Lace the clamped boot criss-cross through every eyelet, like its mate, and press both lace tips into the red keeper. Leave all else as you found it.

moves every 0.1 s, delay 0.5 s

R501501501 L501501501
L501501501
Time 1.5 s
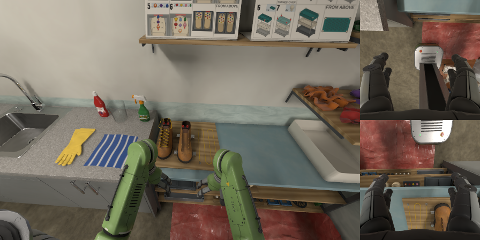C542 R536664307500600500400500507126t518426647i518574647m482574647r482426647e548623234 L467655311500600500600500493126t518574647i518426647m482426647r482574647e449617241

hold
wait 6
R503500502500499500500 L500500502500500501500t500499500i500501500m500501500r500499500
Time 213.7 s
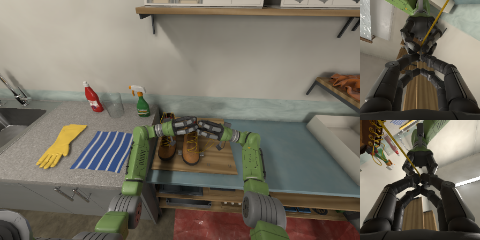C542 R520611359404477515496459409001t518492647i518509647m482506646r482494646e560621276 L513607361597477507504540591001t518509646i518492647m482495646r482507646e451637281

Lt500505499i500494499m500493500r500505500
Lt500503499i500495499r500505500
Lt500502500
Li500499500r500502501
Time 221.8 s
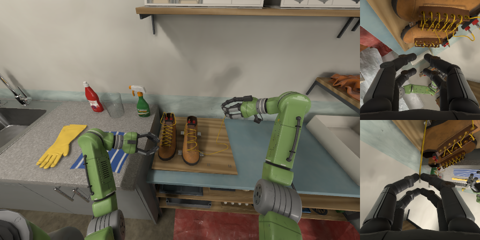C542 R550603377441554560445527421000t518492647i518508647m482506646r482495646e565612279 L467630348585545528503444583014t518515647i518485647m482485646r482515647e438642269

R472533482503493483500
R471528479503493483500
R470524477503492483500
R470523478503492484500
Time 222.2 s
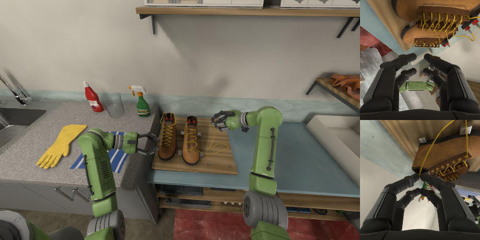C542 R541624376447563557458540418000t518492647i518508647m482506646r482495646e558621274 L467630348585545528503444583014t518515647i518485647m482485646r482515647e438642269

R471519483502494487500
R472514488501496490500
R473509493501497493500
R476508495501497495500
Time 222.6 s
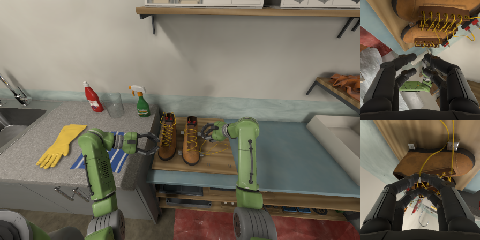C542 R527638367460573555481553417000t518492647i518508647m482506646r482495646e550628265 L467630348585545528503444583014t518515647i518485647m482485646r482515647e439642269

R484511496
R493515497
R499516497
R501515497
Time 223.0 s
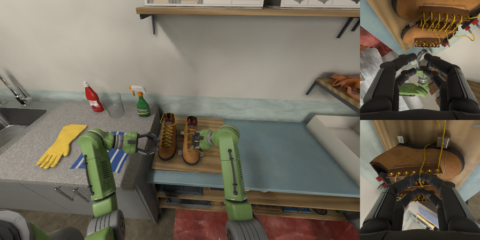C542 R516644363467577555493556417000t518492647i518508647m482506646r482495646e545631261 L468630348585545528503444583014t518515647i518485647m482485646r482515647e439642269

R501509498
hold
hold
hold
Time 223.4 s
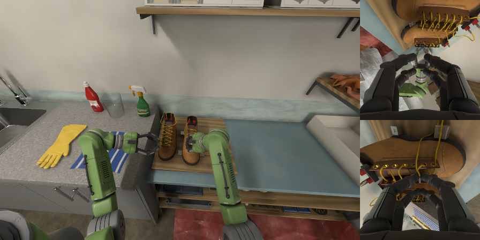C542 R511649362468578554496556417000t518492647i518508647m482506646r482495646e544633259 L468630348585545528503444583014t518515647i518485647m482485646r482515647e439642269

hold
hold
hold
hold
hold
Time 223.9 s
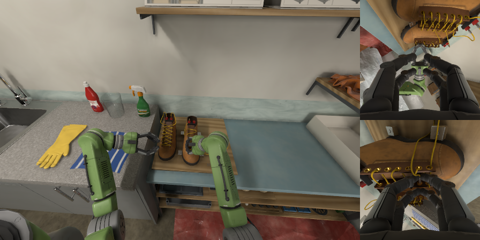C542 R511651362468577554496556417000t518492647i518508647m482506646r482495646e544634258 L468630348585545528503444583014t518515647i518485647m482485646r482515647e439642269

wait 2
R498501500501499500500
R496501500501499501500
R495502500500499502500
R495502500500498502500
R496502500500499500500
R496502500500500498500
R496502500500500498500
R496502500500500498500
R498501500
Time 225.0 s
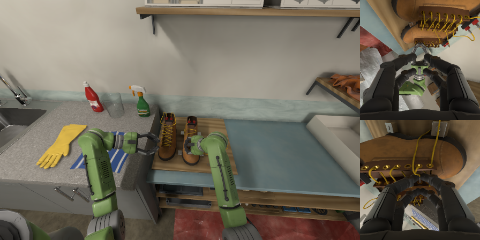C542 R509652362465577554496556418000t518492647i518508647m482506646r482495646e544634258 L468630348585545528503444583014t518515647i518485647m482485646r482515647e439642269

hold
hold
hold
hold
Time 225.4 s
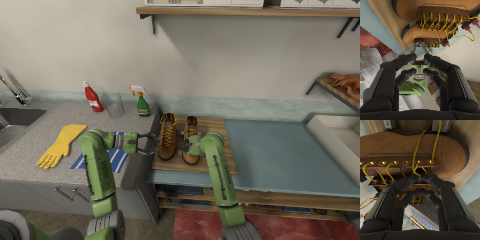C542 R507653363467578554498556417000t518492647i518508647m482506646r482495646e543634259 L468630348585545528503444583014t518515647i518485647m482485646r482515647e439642269

Rt500508496i500487493m500489494r500511494
Rt500502498i500495496m500497497r500503497
Rt500495500i500503499m500506500r500494500
Rt500493500i500507500m500509500r500491500
Ri500507501m500508501
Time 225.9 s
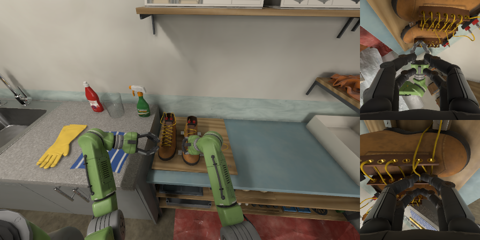C542 R506653363468578554498556417000t518492647i518508647m482506646r482495646e542634259 L468630348585545528503444583014t518515647i518485647m482485646r482515647e439642269

Ri500506501
Ri500505501r500497501
hold
Ri500504501
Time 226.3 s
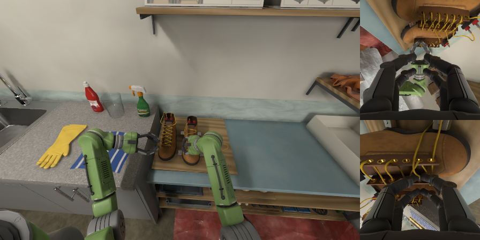C542 R506653363468578554498556417007t518488646i518510646m482510646r482491646e542634259 L468630348585545528503444583014t518515647i518485647m482485646r482515647e439642269

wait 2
Ri500503501
hold
R500497496500502498500
R499490492500505493500
R498486490500507489500i500501500
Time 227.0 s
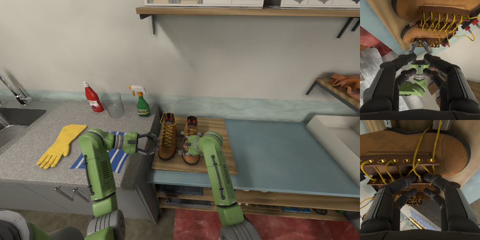C542 R506653363468578554498556417015t518485646i518516647m482515646r482485647e542634259 L468630348585545528503444583014t518515647i518485647m482485646r482515647e439642269

R495488490500509487500
R492494493500510486500i500498499
R490499498499510486500
R489502500499510486500i500498500
R488504500500510485500
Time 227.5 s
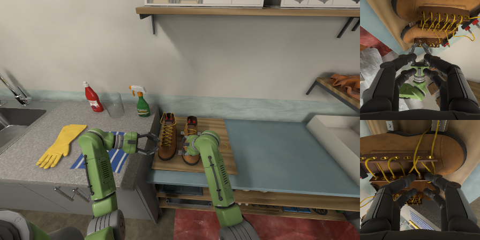C542 R506649360478580555498556417017t518485646i518518647m482515646r482485647e540633259 L467630348585545528503444583014t518515647i518485647m482485646r482515647e438642269

R489506501500508487500
R492509504500506490500
R497512507500504494500
R501512508
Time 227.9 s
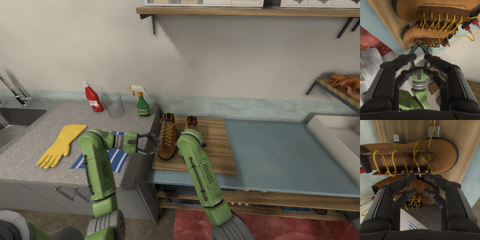C542 R502648359503583556498556417015t518485646i518516646m482515646r482485647e533630262 L468630348585545528503444583014t518515647i518485647m482485646r482515647e439642269

R505511506
R506509504500500500500
R505505502
hold
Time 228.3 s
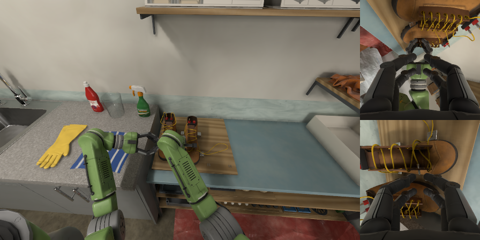C542 R499652361521581554499556417015t518485646i518515647m482515646r482485647e527628266 L468630348585545528503444583014t518515647i518485647m482485646r482515647e439642269

hold
R501501499
hold
hold
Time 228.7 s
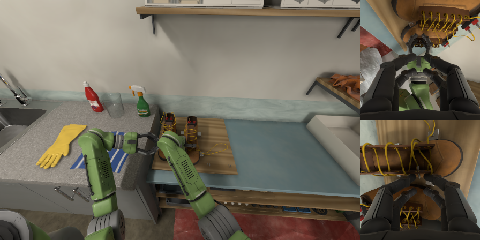C542 R501656364522581554498556417014t518485646i518515647m482515646r482485647e527628267 L468630348585545528503444583014t518515647i518485647m482485646r482515647e439642269

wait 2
Rt500504500i500495500m500496500r500506500
R502500499
Rt500504500i500495500m500495500r500506500
Rt500504500i500494499m500495500r500506499
Rt500504500m500495500r500506499
Rt500502500i500494500m500495500r500506500
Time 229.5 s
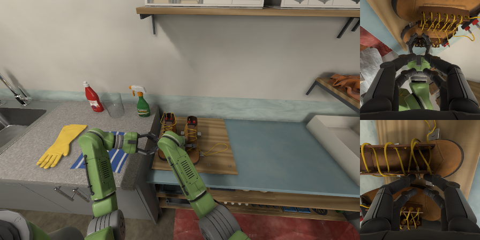C542 R501656364522581554498556417014t518485646i518515647m482515646r482485647e527628267 L468630348585545528503444583014t518515647i518485647m482485646r482515647e439642269

Rt500499500i500499500m500495500r500505500
Rm500494500r500506500
Ri500500499m500493499
Rt500502499i500496499m500496498r500504498
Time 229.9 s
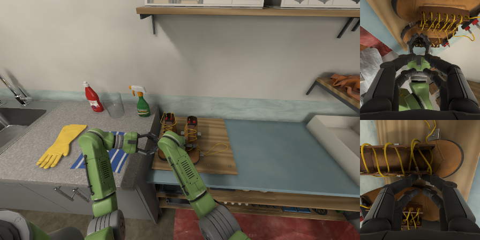C542 R501656364522581554498556417004t518490647i518510647m482509647r482492647e527628267 L468630348585545528503444583014t518515647i518485647m482485646r482515647e439642269

Rt500506498i500491497m500491495r500510495
Rt500509497i500487495m500487493r500514493
R500499499501499502500t500508497
R497498499501497505500
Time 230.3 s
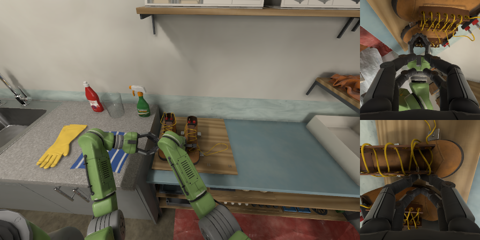C542 R501656364522581554498556417004t518489647i518509647m482507648r482495648e527628267 L468630348585545528503444583014t518515647i518485647m482485646r482515647e439642269

R496497498500495508500
R495496498500494509500
R496496499500495508500
R497498498500496506500
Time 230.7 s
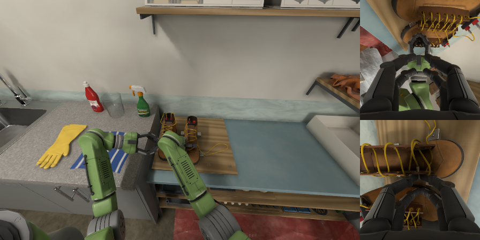C542 R501656364522581554498556417001t518490647i518507647m482507647r482496648e527629267 L468630348585545528503444583014t518515647i518485647m482485646r482515647e439642269

R498497497499497506500
R498495496499498507500
R499491495497498510500
R501488492495498514500
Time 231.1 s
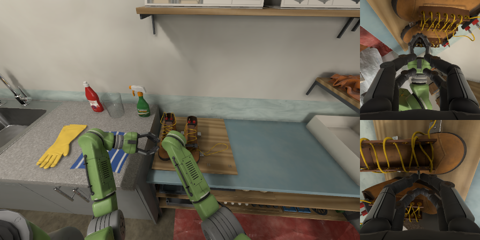C542 R498654364509582556498556417001t518490647i518507647m482507647r482496648e530629265 L468630348585545528503444583014t518515647i518485647m482485646r482515647e439642269

R503484491495498516500
R503484491494499517500
R503484492493499518500
R504484493493498518500
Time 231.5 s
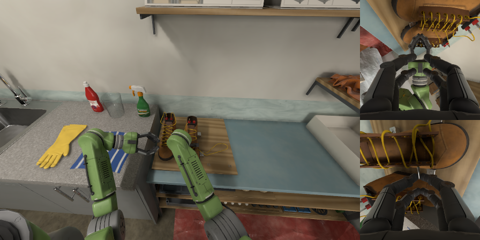C542 R496653363499584555496555416001t518490647i518507647m482507647r482496648e532629265 L468630348585545528503444583014t518515647i518485647m482485646r482515647e439642269

R505483494494498518500 L503495501497500498500
R507482496494499518500 L506487504493500494500
R508480498493499519500 L509479507490501491500
R509479500493498519500 L510475509488501489500
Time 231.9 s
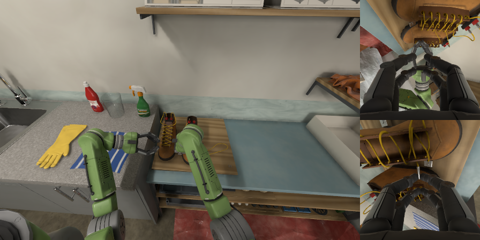C542 R496646359477585548486546412001t518490647i518507647m482507647r482496648e537627264 L468630348585545528503444583014t518515647i518485647m482485646r482515647e439642269

R510477502494498518500 L511473509486501488500
R510477502494498518500 L511472509486501488500
R510476502493498518500 L511472509486501488500
R510477501493498518500 L511473508486501488500
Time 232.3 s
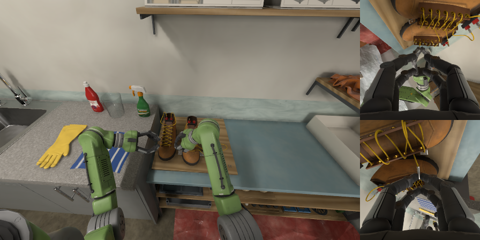C542 R498637357451578539476531408001t518490647i518507647m482507647r482496648e542625266 L470625350588541524499452588014t518515647i518485647m482485646r482515647e438639274

R509476502494499518500 L510473508486501488500
R509477502494499518500 L510473509487501488500
R509478501494498518500 L511473509487501488500
R510478501494498519500 L512473508486501488500
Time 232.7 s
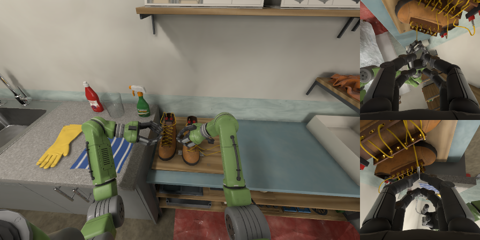C542 R500628358433567532472517405001t518490647i518507647m482507647r482496648e547621270 L473614353594531516494469595014t518515647i518485647m482485646r482515647e436634282

R510478501494499519500 L511473508486501488500
R510477502494499518500 L512474508487501488500
R509478501494498518500 L514477507487500488500
R508477501494498518500 L518482505486500488500
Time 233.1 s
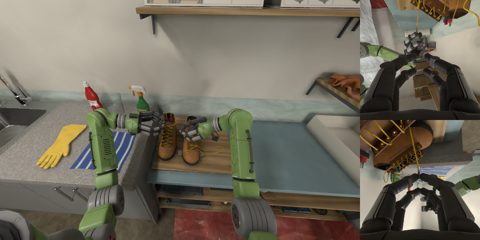C542 R503617359417550525472501404001t518490647i518507647m482507647r482496648e551618273 L478602357598516509493491599014t518515647i518485647m482485646r482515647e436629288

R509478501494499518500 L521490501488501489500
R509478501494499519500 L523497498490501490500
R509478501493498519500 L524502496491500492500
R508477501494498518500 L523505496492500493500
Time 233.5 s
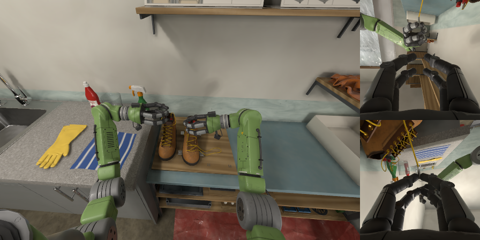C542 R507607360406528519476485404001t518490647i518507647m482507647r482496648e555616276 L482590361600501505495513599014t518515647i518485647m482485646r482515647e437626293

R508479501494499518500 L522506496493500493500
R508480501494499517500 L521506496494500494500
R506484500496499513500 L516504496495500496500
hold
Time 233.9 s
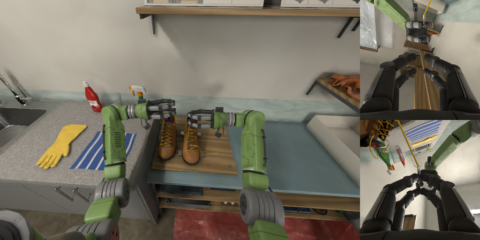C542 R510597360401503516484471406001t518490647i518507647m482507647r482496648e557616278 L491586362599487505500530595014t518515647i518485647m482485646r482515647e442629290

R501499499499500502500
hold
hold
hold
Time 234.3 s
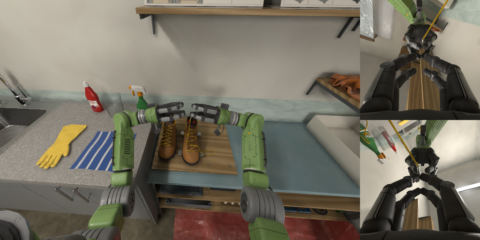C542 R513587361403480514495460409001t518490647i518507647m482507647r482496648e558617279 L500588361597478506503540592014t518515647i518485647m482485646r482515647e446633286

hold
hold
hold
hold
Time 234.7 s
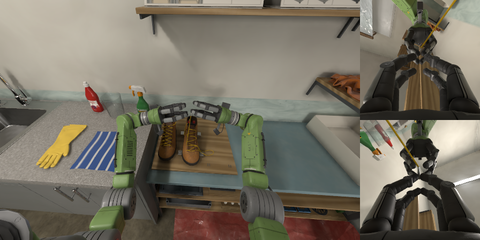C542 R513586361404477515496458409001t518490647i518507647m482507647r482496648e558617279 L500588361597478507503541591014t518515647i518485647m482485646r482515647e446633286

hold
L506502498
L510503498
L511503498
L510503498
L510503498
L509503498
L506502498
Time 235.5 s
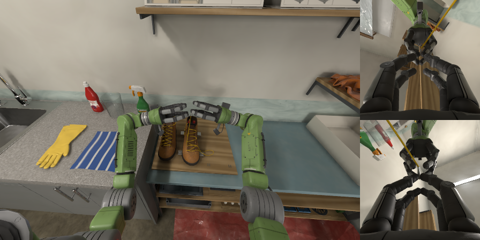C542 R513586361404477515496458409001t518490647i518507647m482507647r482496648e558617279 L502589361597478507503541591014t518515647i518485647m482485646r482515647e446633285

hold
hold
hold
Lt500495500i500505500m500504500r500494500
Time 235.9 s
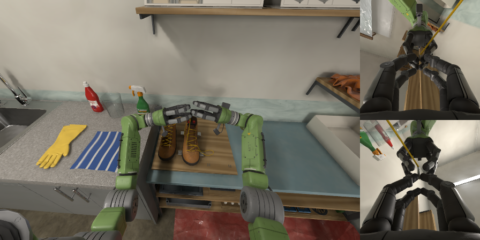C542 R513586361404477515496458409001t518490647i518507647m482507647r482496648e558617279 L506590360597478507503541591014t518515647i518485647m482485646r482515647e448634285

hold
Lt500495500i500505500r500494500
Lt500495500i500505500m500504500r500494499
Lt500495500i500505500m500504501r500495500
Lt500500499i500501500m500504501r500495500
Lt500501499m500505500r500495500
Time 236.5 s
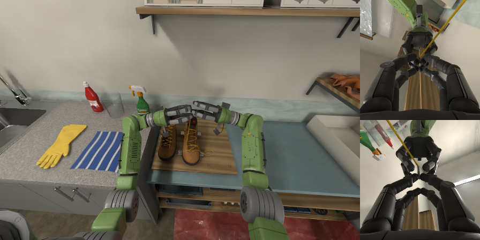C542 R513586361404477515496458409001t518490647i518507647m482507647r482496648e558617279 L506590360597478507503541591010t518513647i518487647m482486646r482512647e448634285

Lm500507499r500494499
Lm500507499r500495499
Lm500508499
Lt500497499i500506498m500507497r500493497
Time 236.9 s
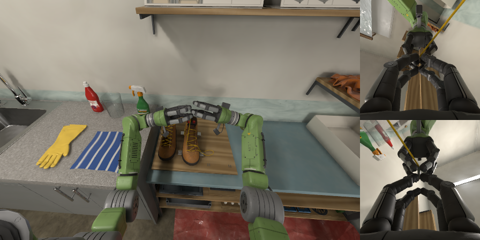C542 R513586361404477515496458409001t518490647i518507647m482507647r482496648e558617279 L506590360597478507503541591002t518509647i518490648m482491647r482506647e448634285

Lt500494498i500510496m500511494r500488494
Li500511496m500512494r500487494
Lt500494498
Li500509496m500511495
hold
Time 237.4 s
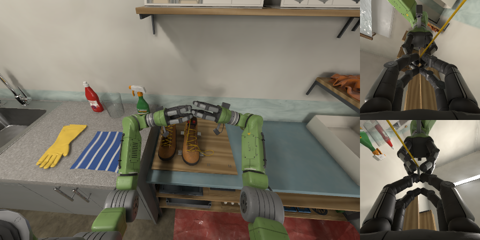C542 R513586361404477515496458409001t518490647i518507647m482507647r482496648e558617279 L506590360597478507503541591004t518510647i518490647m482493649r482505648e448634285

hold
Rt500504498i500494497m500493497r500507497
Rt499500500i500499500m500499500r500501500
Rt500499500i500501500m500501500r500499500
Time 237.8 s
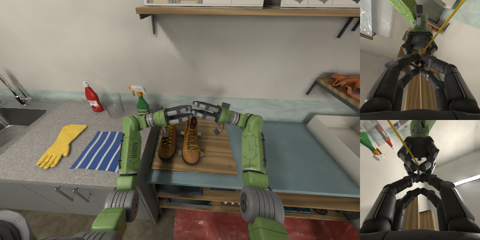C542 R513586361404477515496458409001t518490647i518507647m482507647r482496648e558617279 L506590360597478507503541591001t518509647i518492647m482493648r482505648e448634285

Rt500499500i500502500m500501500r500498500
Rt500498499i500502499m500502499r500498499
Rt500497500i500503500m500503500r500497500
Rt500494500i500506500m500507499r500491499
Rt500496500
Rt500499500m500504499
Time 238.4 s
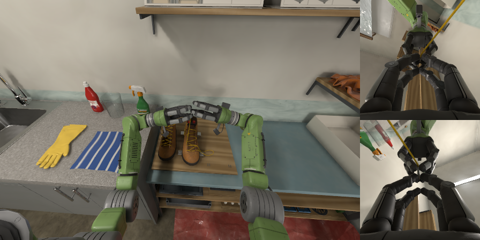C542 R513586361404477515496458409004t518489647i518508647m482508648r482494648e558617279 L506590360597478507503541591001t518509647i518492647m482493648r482504648e448634285

Rt500502500
Rr500499500
hold
hold
